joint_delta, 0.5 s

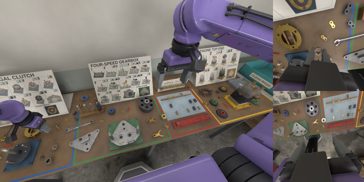R joints 151 57 66 116 -4 -128 102, 365 -216 367, 0 0 -100, 0 -100 0, 94. L joints 150 51 -1 105 -44 -58 9, 455 426 69, 1 -1 -100, -36 -93 0, 26. Torso joints 720. Base. Camera 126 -18 633, 64 -16 -75, -24 -97 0

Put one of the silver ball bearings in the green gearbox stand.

L586408558670531491594475 B500500500
